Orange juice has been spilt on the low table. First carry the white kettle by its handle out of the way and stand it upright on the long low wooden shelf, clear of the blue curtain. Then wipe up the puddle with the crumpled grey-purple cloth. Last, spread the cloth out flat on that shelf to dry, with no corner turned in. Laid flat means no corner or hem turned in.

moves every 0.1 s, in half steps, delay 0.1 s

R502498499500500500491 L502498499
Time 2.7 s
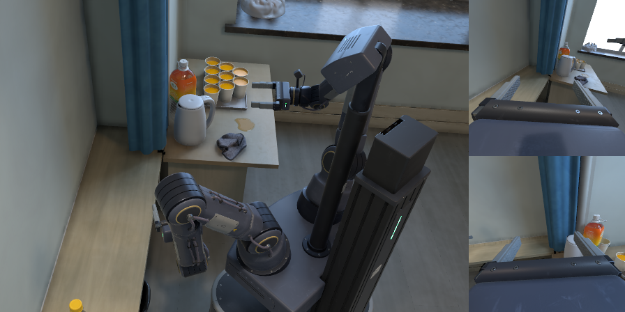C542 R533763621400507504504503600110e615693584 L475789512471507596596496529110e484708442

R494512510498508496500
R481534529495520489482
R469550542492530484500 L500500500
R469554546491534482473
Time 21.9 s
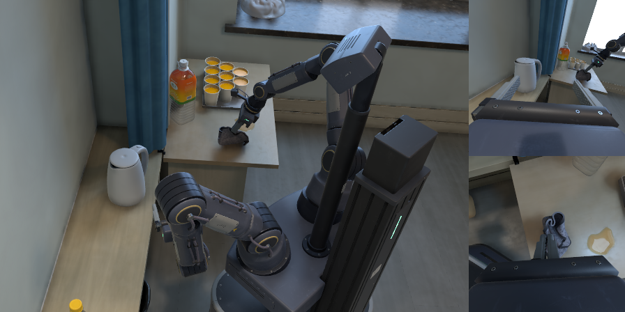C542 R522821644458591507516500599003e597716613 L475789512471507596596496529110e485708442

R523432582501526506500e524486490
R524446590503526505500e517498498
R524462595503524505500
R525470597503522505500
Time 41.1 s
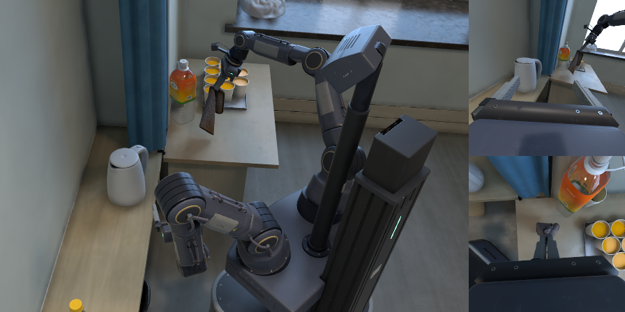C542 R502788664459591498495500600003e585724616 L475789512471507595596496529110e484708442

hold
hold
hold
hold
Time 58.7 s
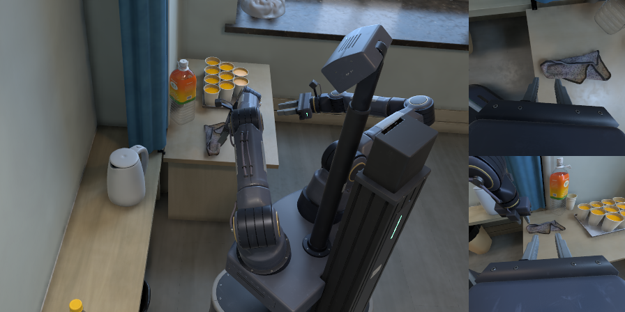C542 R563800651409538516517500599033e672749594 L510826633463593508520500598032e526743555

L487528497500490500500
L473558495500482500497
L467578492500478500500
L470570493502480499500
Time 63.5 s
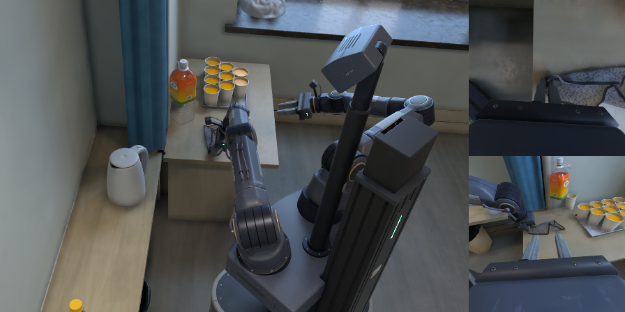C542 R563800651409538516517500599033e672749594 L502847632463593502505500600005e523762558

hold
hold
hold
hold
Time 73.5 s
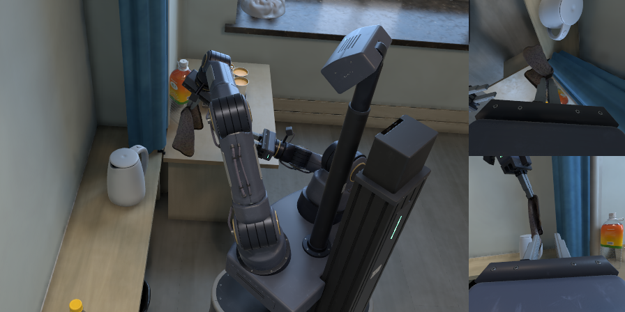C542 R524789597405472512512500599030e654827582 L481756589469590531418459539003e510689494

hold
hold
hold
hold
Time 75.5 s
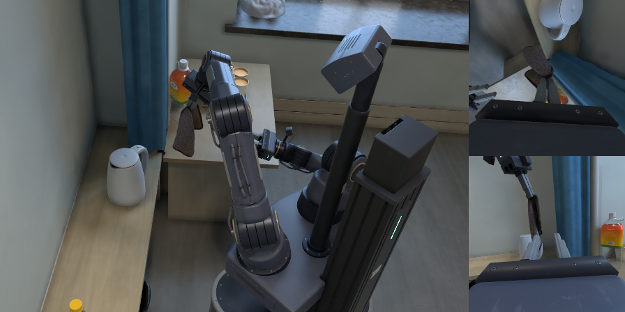C542 R524789597405472512512500599030e654827582 L481756589469590531418459539003e510689494

hold
hold
hold
hold
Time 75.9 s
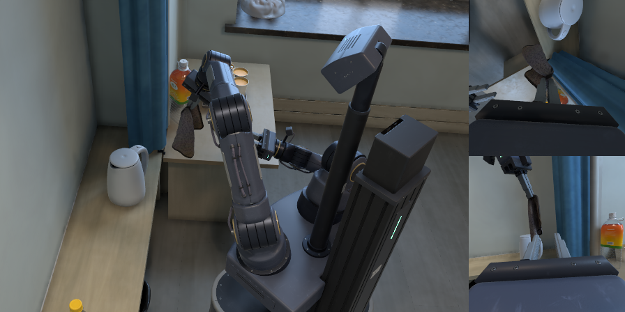C542 R524789597405472512512500599030e654827582 L481756589469590531418459539003e510689494

hold
hold
hold
hold
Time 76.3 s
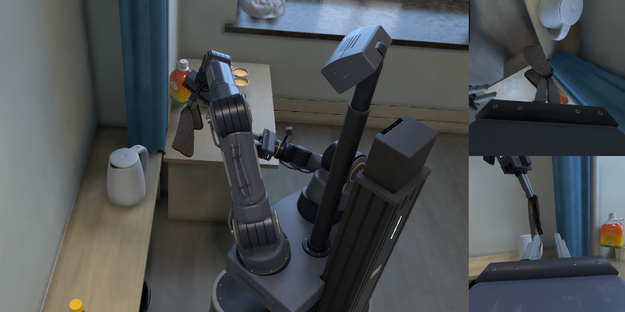C542 R524789597405472512512500599030e654827582 L481756589469590531418459539003e510689494

hold
hold
hold
hold
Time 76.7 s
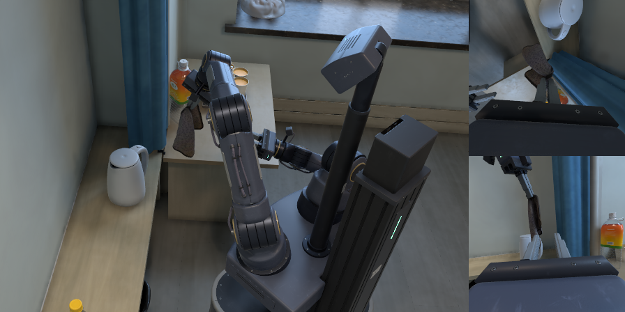C542 R524789597405472512512500599030e654827582 L481756589469590531418459539003e510689494

hold
hold
hold
hold
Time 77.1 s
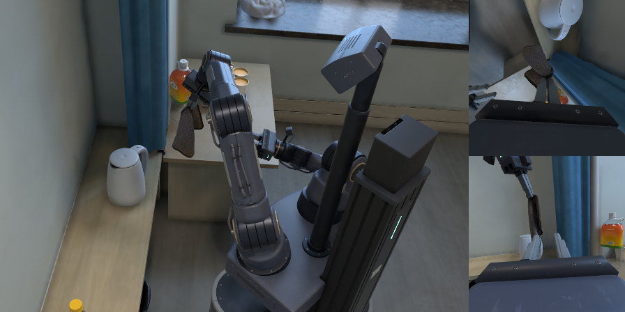C542 R524789597405472512512500599030e654827582 L481756589469590531418459539003e510689494

hold
hold
hold
R486498498501496502500
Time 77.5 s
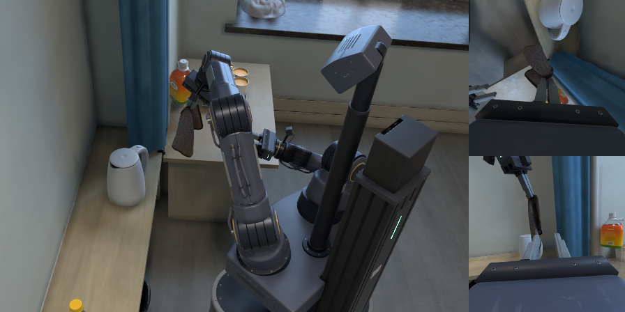C542 R524789597405472512512500599030e654827582 L481756589469590531418459539003e510689494

R471498496501494506500
R464498495500492509500
R466498494501492506500
R465496497501492506500e464508527
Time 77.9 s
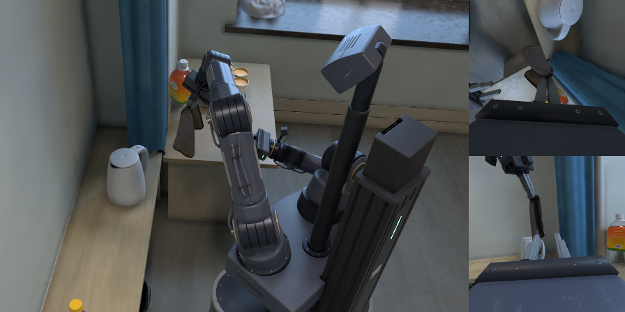C542 R518789597405468507508501600030e649830584 L481756589469590531418459539003e510689494

R465496497501492506500e464502531
R447494497501490511500e447500546
R419490493502486517500e415496567
R406486495500486518500e399494567
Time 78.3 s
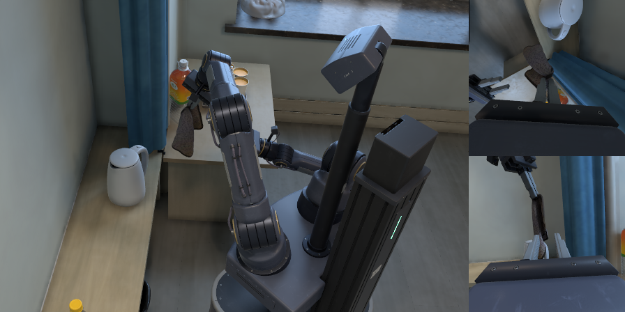C542 R508788596407463500500500600030e640830591 L482755589469590531418458539003e510689494

R420482495499490512500e411494550
R435476494e426494536
R444472494e435494527
R458478496e452494517
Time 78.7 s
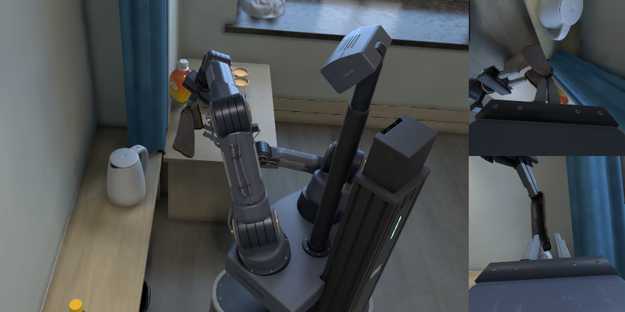C542 R492784595410456495494500600030e622829602 L481756589469590531418459539003e510689494

R478488495e475498508
R495496498e494502501
Re499502498
R502498499500500500470
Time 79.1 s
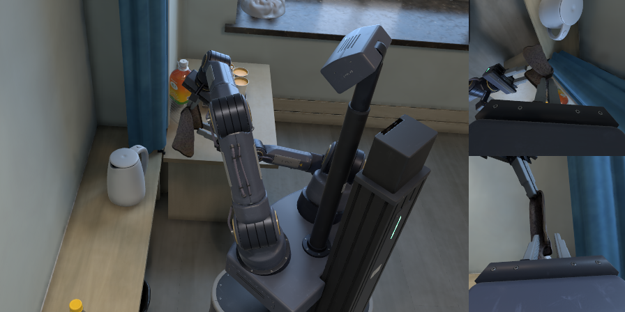C542 R488782595410456495494500600030e616828605 L481756589469590531418459539003e510689494

hold
hold
hold
hold
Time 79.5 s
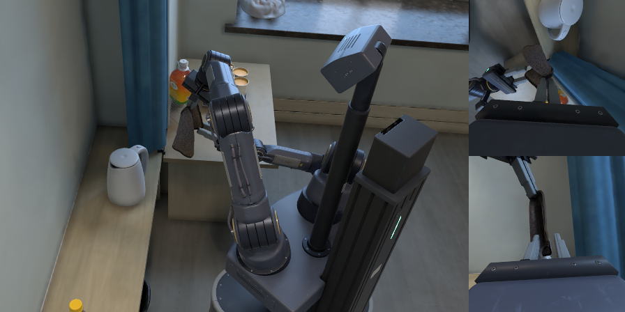C542 R488782595410456495494500600022e616828605 L481756589469590531418459539003e510689494

hold
hold
hold
hold
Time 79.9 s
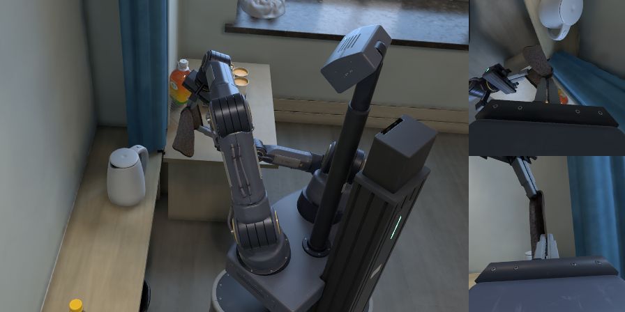C542 R488782595410456495494500600003e616828605 L481756589469590531418459539003e510689494

hold
hold
hold
hold
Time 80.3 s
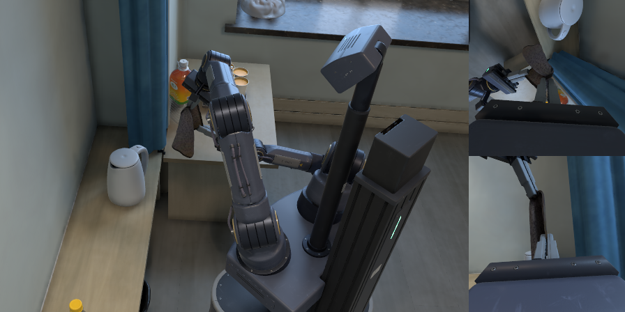C542 R488782595410456495494500600003e616828605 L481756589469590531418459539003e510689494

hold
hold
hold
hold
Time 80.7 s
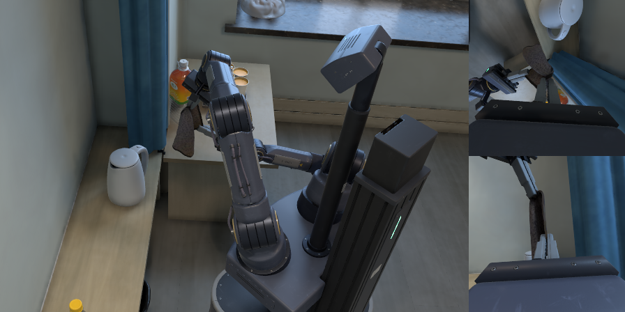C542 R488782595410456495494500600003e616828605 L481756589469590531418459539003e510689494

hold
hold
hold
hold
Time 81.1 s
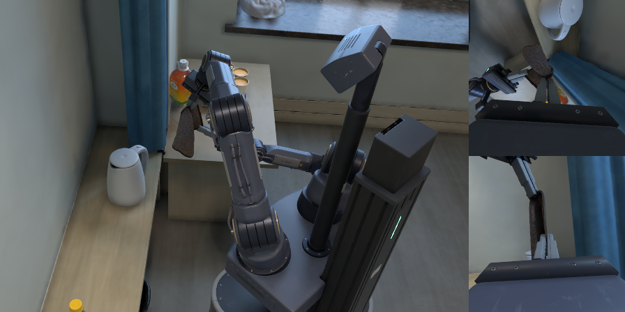C542 R488782595410456495494500600003e616828605 L481756589469590531418459539003e510689494

hold
hold
hold
hold
